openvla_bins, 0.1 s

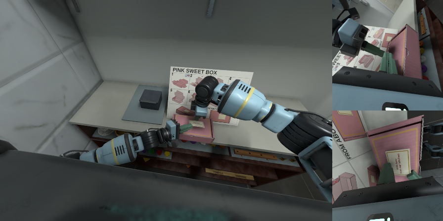R 163 41 621, 1 63 77, -16 76 -62, 0. L 117 80 583, 89 -23 39, 1 87 49, 0. Base. Head 9 49. Camera 1419, 0 -66 -75

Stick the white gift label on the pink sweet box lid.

128 129 130 128 128 128 0 128 128 128 128 128 128 0 128 128 128 128 128
